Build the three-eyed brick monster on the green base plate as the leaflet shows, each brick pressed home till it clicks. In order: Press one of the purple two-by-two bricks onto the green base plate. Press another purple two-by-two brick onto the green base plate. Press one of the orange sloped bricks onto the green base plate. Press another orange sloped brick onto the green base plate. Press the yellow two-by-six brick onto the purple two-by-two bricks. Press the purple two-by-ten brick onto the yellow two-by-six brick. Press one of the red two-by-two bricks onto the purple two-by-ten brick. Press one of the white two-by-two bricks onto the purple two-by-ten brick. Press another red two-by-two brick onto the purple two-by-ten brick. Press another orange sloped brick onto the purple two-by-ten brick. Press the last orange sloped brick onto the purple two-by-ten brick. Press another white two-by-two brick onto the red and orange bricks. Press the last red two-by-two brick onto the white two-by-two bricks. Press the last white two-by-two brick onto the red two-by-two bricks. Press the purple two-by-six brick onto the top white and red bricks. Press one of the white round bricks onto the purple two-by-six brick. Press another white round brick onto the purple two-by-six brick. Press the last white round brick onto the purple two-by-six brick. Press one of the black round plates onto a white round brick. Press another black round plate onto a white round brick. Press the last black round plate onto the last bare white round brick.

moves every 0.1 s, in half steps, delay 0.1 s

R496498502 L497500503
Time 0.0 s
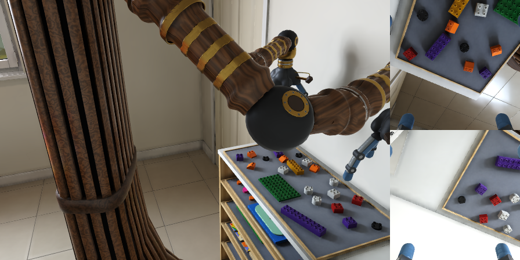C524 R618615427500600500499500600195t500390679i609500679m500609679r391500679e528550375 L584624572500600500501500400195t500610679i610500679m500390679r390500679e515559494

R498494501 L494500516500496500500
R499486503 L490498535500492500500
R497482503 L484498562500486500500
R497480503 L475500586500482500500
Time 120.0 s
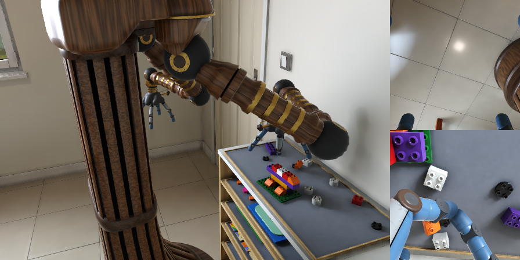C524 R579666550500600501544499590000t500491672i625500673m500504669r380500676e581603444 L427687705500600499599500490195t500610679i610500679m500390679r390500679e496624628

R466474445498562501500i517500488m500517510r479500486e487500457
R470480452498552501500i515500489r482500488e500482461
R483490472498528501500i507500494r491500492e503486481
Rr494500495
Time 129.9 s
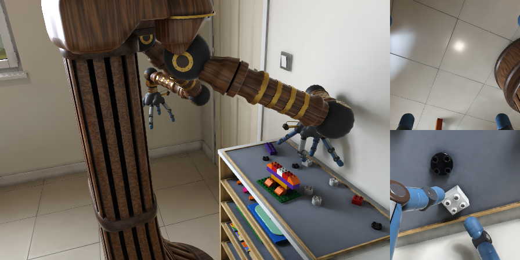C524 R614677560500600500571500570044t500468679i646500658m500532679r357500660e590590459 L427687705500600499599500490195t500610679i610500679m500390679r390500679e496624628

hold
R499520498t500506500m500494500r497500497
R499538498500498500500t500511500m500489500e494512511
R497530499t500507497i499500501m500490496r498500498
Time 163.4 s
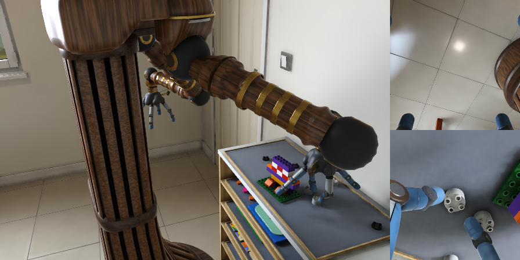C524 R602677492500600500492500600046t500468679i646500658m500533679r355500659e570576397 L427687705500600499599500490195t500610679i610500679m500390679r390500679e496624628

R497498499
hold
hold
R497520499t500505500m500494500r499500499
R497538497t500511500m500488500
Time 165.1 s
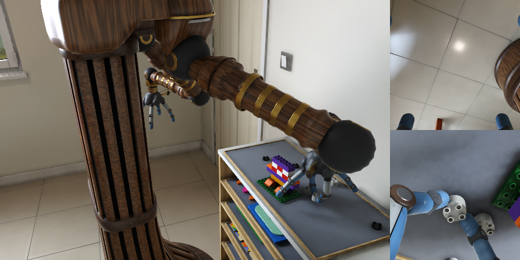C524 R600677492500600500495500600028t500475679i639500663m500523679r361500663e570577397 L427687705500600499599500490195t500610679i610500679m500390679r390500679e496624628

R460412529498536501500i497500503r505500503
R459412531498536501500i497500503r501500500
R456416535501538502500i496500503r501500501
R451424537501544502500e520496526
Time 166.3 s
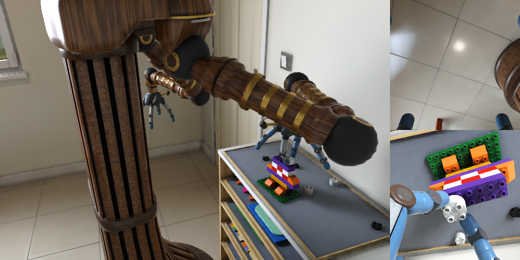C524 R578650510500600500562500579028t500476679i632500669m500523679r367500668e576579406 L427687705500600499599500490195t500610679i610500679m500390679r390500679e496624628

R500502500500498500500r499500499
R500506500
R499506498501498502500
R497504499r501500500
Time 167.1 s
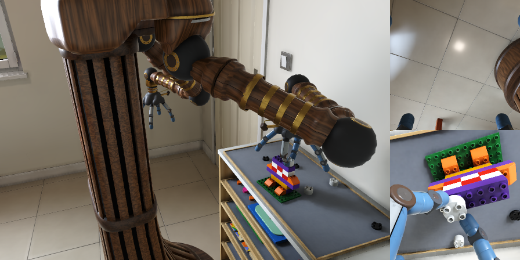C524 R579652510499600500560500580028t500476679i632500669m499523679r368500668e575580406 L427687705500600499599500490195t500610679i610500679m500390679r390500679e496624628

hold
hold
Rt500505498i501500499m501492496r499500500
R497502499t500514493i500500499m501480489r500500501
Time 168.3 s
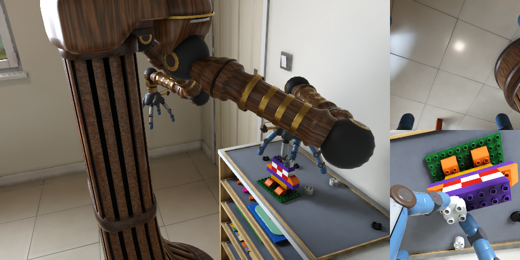C524 R579653510499600500560500580024t500478677i618500676m500521677r379500675e575581406 L427687705500600499599500490195t500610679i610500679m500390679r390500679e496624628

R497498499r504500502
R497498499
hold
Rr502500501
Rt500520489m500471482
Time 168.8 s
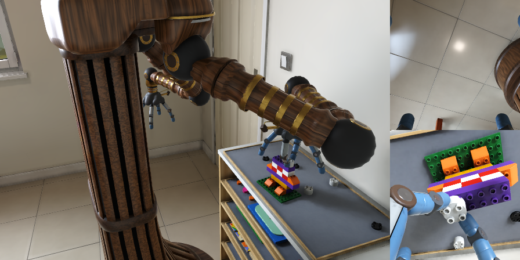C524 R579653510499600500560500580025t500477678i616500677m500522678r383500677e575581406 L427687705500600499599500490195t500610679i610500679m500390679r390500679e496624628

Rt500507497m500489495r501500500
Rt500499500m500501500r499500500
hold
R499496498t500498499m500501499
R502474499500506500500t500498499m500501499
R505454498498516501500t500494500i506500497m500506500r495500497e512478503
R516456497498536501500t500493501i517500491m500508501r487500492
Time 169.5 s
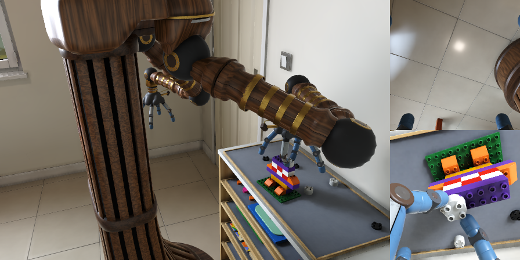C524 R579649510499600500563501577031t500474677i616500677m500524677r382500677e576579406 L427687705500600499599500490195t500610679i610500679m500390679r390500679e496624628

R527470497498554501500t500495501i523500486r481500488
R529484496499564503500i521500486r480500486
R531494495499566503500i514500489r485500489
R531498495498564501500i509500493r491500492e495518504
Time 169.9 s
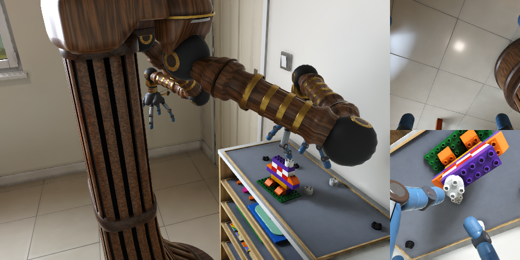C524 R585643510497600500589503545044t500468679i639500664m500532679r362500664e575582407 L427687705500600499599500490195t500610679i610500679m500390679r390500679e496624628

R529500496500564500500i505500496r495500496e494518507
R529502496500564500500i503500498e493522503
R530508493500564500500r498500499e498504501
R531526495500564500500e501494497
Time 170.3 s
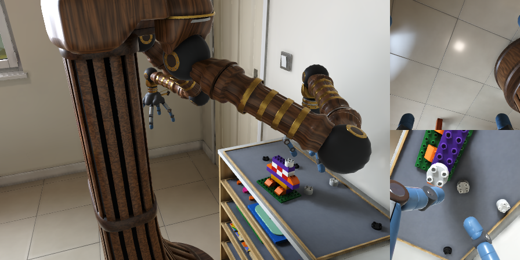C524 R591643509496600500600504502044t500468679i645500658m500532679r354500658e574585407 L427687705500600499599500490195t500610679i610500679m500390679r390500679e496624628

R528550494500560500500e492516501
R523576496501550502500r499500499e480546505
R516594497501538502500r498500498e473558508
R509596496500522500500e473552508
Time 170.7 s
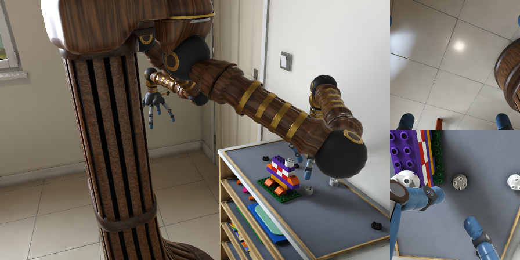C524 R598657508495600502589506455045t500468679i646500658m500532679r356500659e570593407 L427687705500600499599500490195t500610679i610500679m500390679r390500679e496624628

R504590498501510497500e477542508
R499570498e483532506
R497548499e489520505
R497524499r497500497
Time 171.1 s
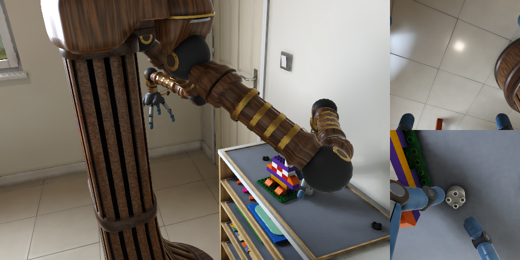C524 R599674508495600502585506448045t500468679i646500658m500532679r356500660e567599408 L427687705500600499599500490195t500610679i610500679m500390679r390500679e496624628

R497506499
hold
hold
R498520496500498500500t500505500m500495500r498500498
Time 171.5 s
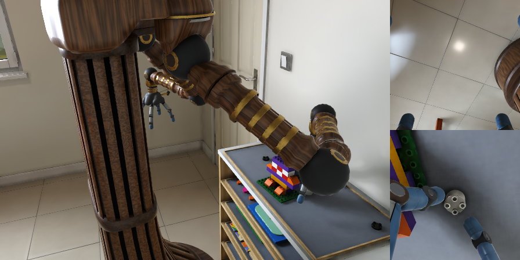C524 R599677508496600503585505448045t500468679i646500658m500532679r356500660e566600409 L427687705500600499599500490195t500610679i610500679m500390679r390500679e496624628

R498538496500496500500t500511500m500489500
R497528497t500502499m500497499
R497508499t500503499i497500503m500495498r501500500
Rt500503500i500500499m501500500r497500497
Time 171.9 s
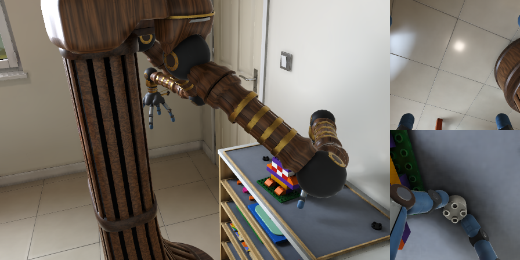C524 R599683508495600502586505450031t500475679i646500658m500525679r357500661e564602409 L427687705500600499599500490195t500610679i610500679m500390679r390500679e496624628

Rt500503501i501500499m500502501
R499498498t500501501
R499498498t500500499i499500501m500496498r496500496
Rt500502498i493500506m500494498r499500499
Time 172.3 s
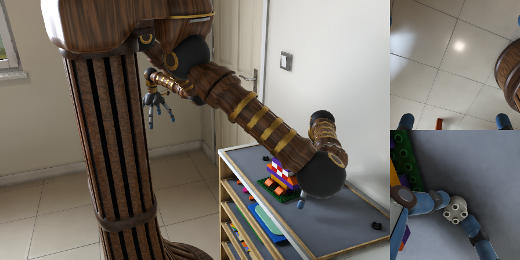C524 R599683508496600502586505450031t500476679i646500657m500527679r359500662e564602409 L427687705500600499599500490195t500610679i610500679m500390679r390500679e496624628

R497494499r501500501
R497474499i492500506r501500501
R497448499500498500500i493500505e515478495
R496422500500496500500i494500505r501500500e524464494
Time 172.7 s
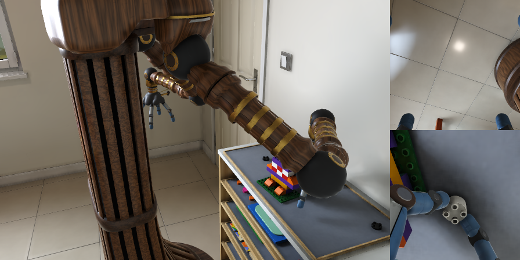C524 R599680508496600503586505450029t500476678i639500663m500524678r361500664e565602409 L427687705500600499599500490195t500610679i610500679m500390679r390500679e496624628

R492406501500494500500i495500503e526458495
R489400505500488500500e528456498
R484400507500482500500i499500500r505500503e530452504
R472404510498468501500i500500501r506500504
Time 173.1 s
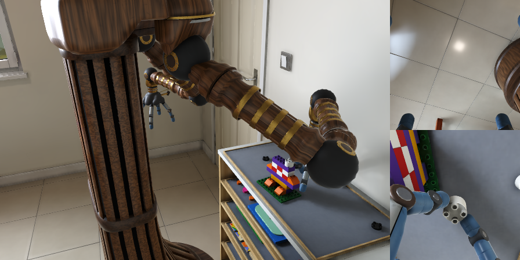C524 R598661508496600503589504455029t500476678i632500668m500524678r363500664e569593407 L427687705500600499599500490195t500610679i610500679m500390679r390500679e496624628

R459416516497456499500
R450444520499446498500
R444468523499440498500i503500497e529468520
R443486524499436498500e529470524
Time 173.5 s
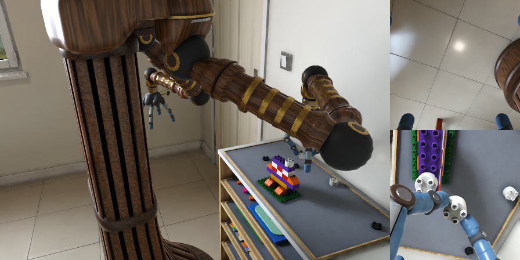C524 R590644512498600501599502484029t500476678i633500668m500524678r368500668e576583408 L427687705500600499599500490195t500610679i610500679m500390679r390500679e496624628

R444498523499438498500
R450510520501444497500
R457522517502454499500
R474532510500472500500
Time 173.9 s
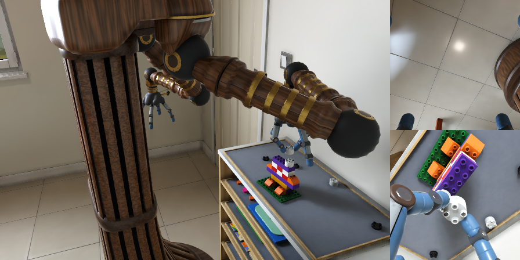C524 R578643517500600500595500531029t500476678i631500670m500524678r368500668e581579413 L427687705500600499599500490195t500610679i610500679m500390679r390500679e496624628

R489536500
R498522496
R501506497
hold
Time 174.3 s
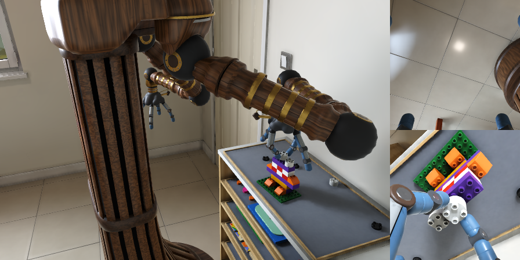C524 R575650518500600499591500542029t500476678i631500670m500524678r368500668e580581415 L427687705500600499599500490195t500610679i610500679m500390679r390500679e496624628

hold
R498502496500502504500
R500506496499504507500
R500506496
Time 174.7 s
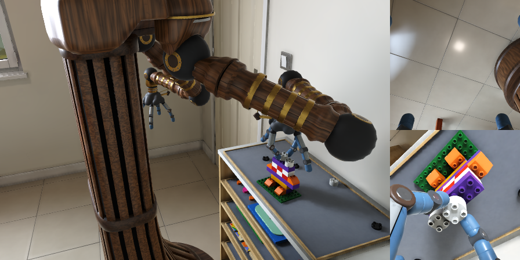C524 R575650518497600499591503541029t500476678i631500670m500524678r368500668e580582414 L427687705500600499599500490195t500610679i610500679m500390679r390500679e496624628

R501504497
R499502498
hold
R497502499
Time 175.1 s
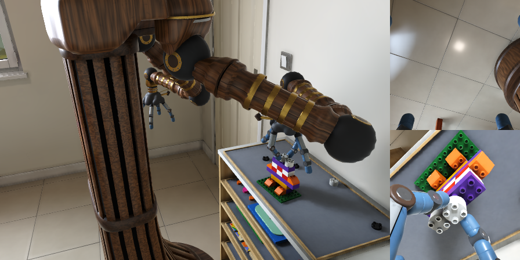C524 R575651518497600499591503541029t500476678i631500670m500524678r368500668e580582414 L427687705500600499599500490195t500610679i610500679m500390679r390500679e496624628

R499504498
hold
hold
hold
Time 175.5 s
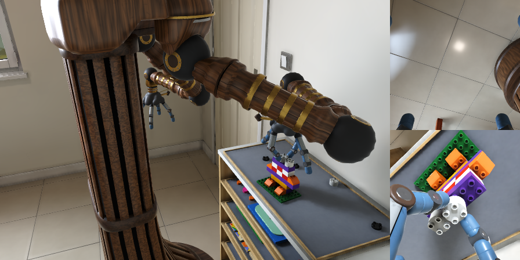C524 R575652518497600499591503541028t500476678i631500670m500524678r368500668e580583414 L427687705500600499599500490195t500610679i610500679m500390679r390500679e496624628

R497502499t500508497i507500495m500487494r499500500
R497504499t500517491i506500495m500474485r501500501
R497506499t500526484i503500498m500463474r506500504e504494505
R499510498i498500502r508500505e502498504
R499514498i492500505r508500505
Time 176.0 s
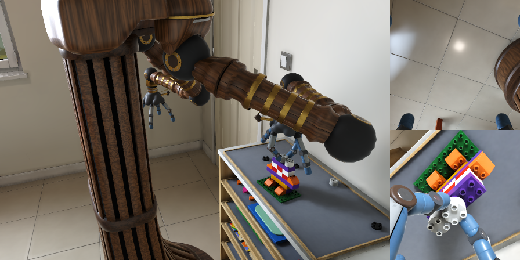C524 R575653518497600499591503541025t500478677i635500667m500522677r372500671e580582414 L427687705500600499599500490195t500610679i610500679m500390679r390500679e496624628

R498516496i494500504r508500504
R499514498i494500504r506500503
R499512498i493500504r505500502
R499504498i495500503r505500502
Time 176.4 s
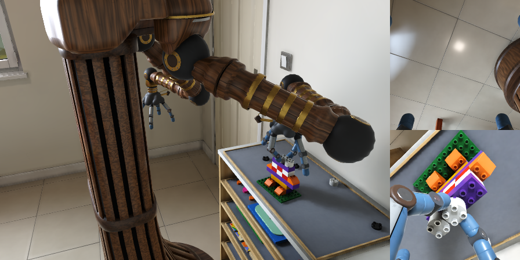C524 R575653518497600499591503541024t500478677i627500672m499522677r380500675e579583414 L427687705500600499599500490195t500610679i610500679m500390679r390500679e496624628

R499498498
R497498499i497500501
hold
R497498497500500500500
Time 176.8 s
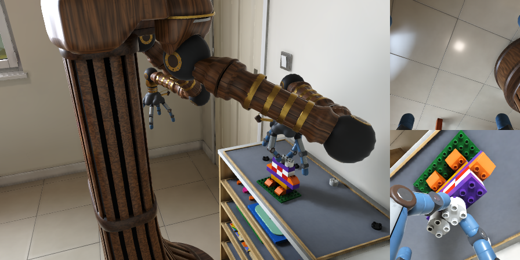C524 R575653518497600499591503541025t500478677i622500675m499522677r384500676e580583414 L427687705500600499599500490195t500610679i610500679m500390679r390500679e496624628

Rt500525484i496500502
R499498498i495500502
Rt500519489i496500502m500472483
Rt500507497i501500499m500490495
R497498499t500499500i504500498m500501500
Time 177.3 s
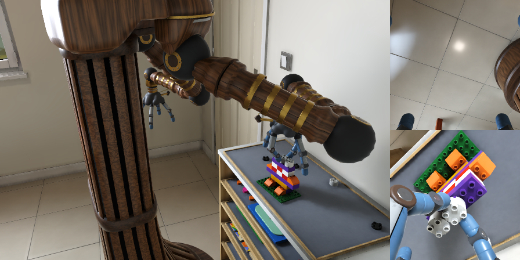C524 R575653518497600499591504541025t500478677i617500676m499523677r384500676e580582414 L427687705500600499599500490195t500610679i610500679m500390679r390500679e496624628

Rt500499500
R497496499t500498499m500501499
R501476497501500497500t500498499m500501499
R508454499503498497500t500495500i505500498m500504500r495500497
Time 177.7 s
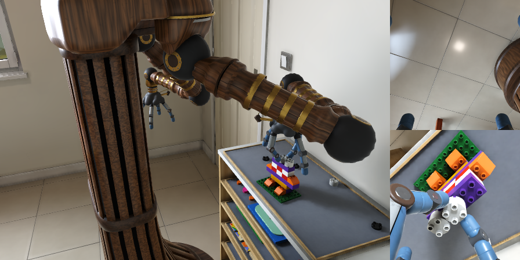C524 R575651518497600499591503541030t500475677i621500675m499525677r384500676e580582414 L427687705500600499599500490195t500610679i610500679m500390679r390500679e496624628

R538452501503494497500t500494501i514500492m500506501r485500492
R569464502502490495500i516500490r483500490e516462502
R582496502502488495500t500497501i515500490m501504501r479500487e512472501
R584524502502488495500i512500490r484500489
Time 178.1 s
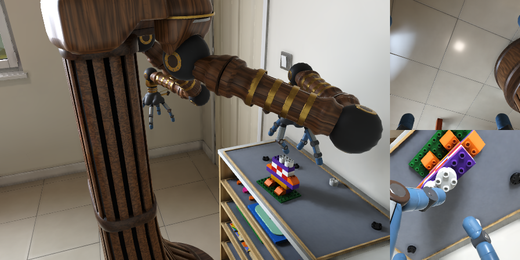C524 R586643518501600501589499546041t500469678i634500667m499530678r370500669e582576414 L427687705500600499599500490195t500610679i610500679m500390679r390500679e496624628

R580544501504490494500i509500493r488500491
R573556502504490494500m500501501
R571562501503490492500i503500497
R571562501505490491500i501500499e500514511
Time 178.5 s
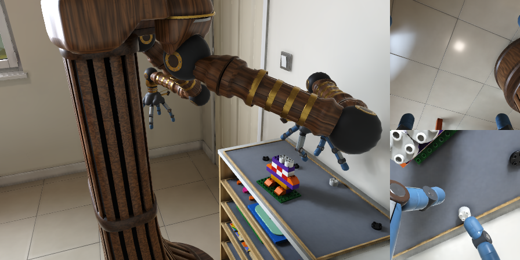C524 R606656519504600503584495554044t500468679i645500658m500532679r355500658e582578415 L427687705500600499599500490195t500610679i610500679m500390679r390500679e496624628

R571562501506490493500r499500499
R571560501504490494500
R566558501502490495500
R560554502502492495500
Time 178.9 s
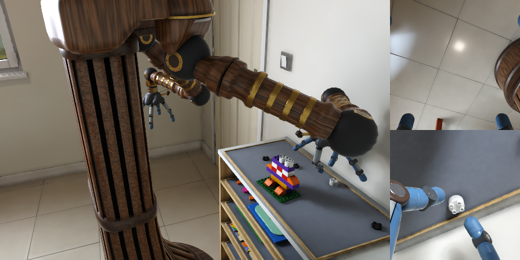C524 R620667520506600505580492560044t500468679i646500657m500532679r354500658e582581418 L427687705500600499599500490195t500610679i610500679m500390679r390500679e496624628

R542546501502494495500
R522536501
R508520499501498497500e501504508
hold
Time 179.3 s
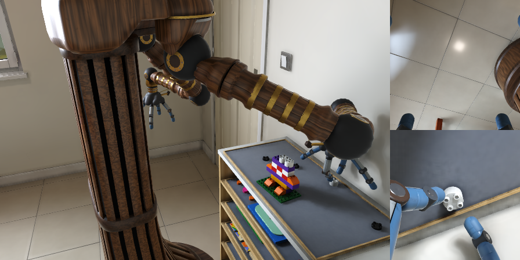C524 R628677521507600506577490563044t500468679i646500657m500532679r354500657e582585422 L427687705500600499599500490195t500610679i610500679m500390679r390500679e496624628

hold
hold
Rt500502500m500497500
Rt500503499i499500501m500494498r501500501
Rt500512494i494500505m500481491r506500505
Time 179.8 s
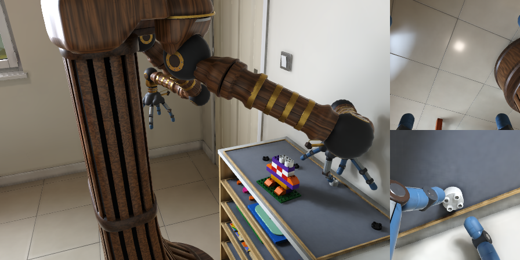C524 R628677520508599507577489563044t500469679i646500657m500532679r354500657e583584422 L427687705500600499599500490195t500610679i610500679m500390679r390500679e496624628

Rt500501500i500501500m500497499r500499500
Rt500507497i497500503m500489495r503500503
Rt500494504i503500497m500509505r497500497
Rt500497502
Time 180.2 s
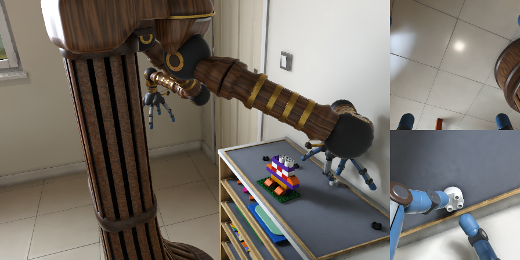C524 R628677520508599507577489563024t500476676i644500659m500520675r356500659e583584422 L427687705500600499599500490195t500610679i610500679m500390679r390500679e496624628

Rt500495503
Ri505500496r495500496
Ri505500496r495500496
R498500496
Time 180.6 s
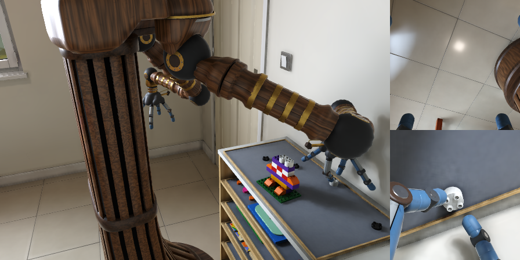C524 R628677520508599507577489563037t500471679i642500661m500528679r358500661e583584422 L427687705500600499599500490195t500610679i610500679m500390679r390500679e496624628

R498504496
R498516496
R497526497
R497524499
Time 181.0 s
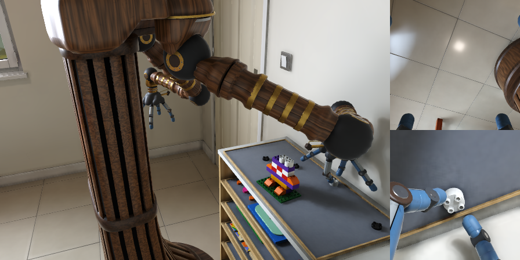C524 R628680520508599506577490563038t500471679i646500658m500528679r354500658e582586422 L427687705500600499599500490195t500610679i610500679m500390679r390500679e496624628

R498516501
hold
R499500498
hold
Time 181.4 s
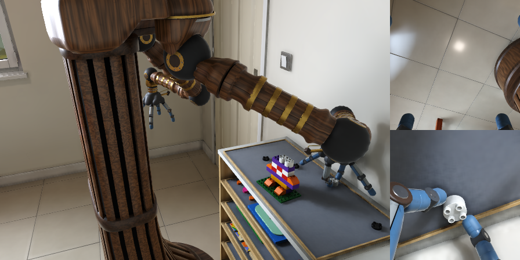C524 R628683520508599507577490563038t500471679i646500658m500528679r354500658e581588423 L427687705500600499599500490195t500610679i610500679m500390679r390500679e496624628

hold
Rt500503500m500497500
Rt500505500m500495500
Rt500505500m500495500
Rt500505500m500494500
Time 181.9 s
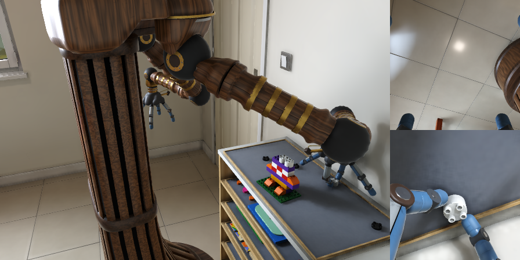C524 R628683520508599507577489563032t500474679i646500658m500526679r354500658e581588422 L427687705500600499599500490195t500610679i610500679m500390679r390500679e496624628

Rt500503499i499500501m500496498r501500501
Rt500503498i496500503m500495497r504500503
Rt500505498i495500505m500493497r505500505
Ri495500505r505500505
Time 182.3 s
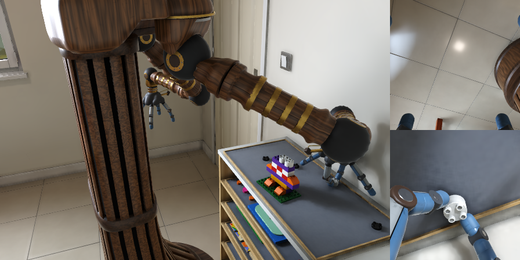C524 R628683520508599507577489563028t500476679i643500660m500524679r357500660e581588422 L427687705500600499599500490195t500610679i610500679m500390679r390500679e496624628

Ri493500506m500494498r507500506
Ri495500504r505500504
Ri498500502r502500502
hold
